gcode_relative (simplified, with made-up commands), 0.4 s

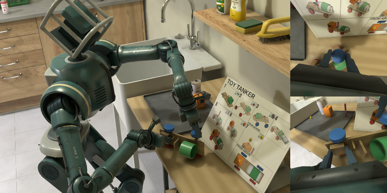R 366 -13 55, 33 78 -53, 92 -38 0, 39. L 508 -34 116, 23 9 -97, 38 -93 0, 43. Base. Camera 652 -1309 1005, -23 84 -49, 97 22 -7

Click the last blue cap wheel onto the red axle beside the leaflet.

T1 G91 G1 X0.0 Y0.0 Z0.0 A0.0 B0.0 C0.0 S28.5
T2 G91 G1 X0.1 Y-0.3 Z-6.7 A0.0 B0.0 C0.0 S32.4
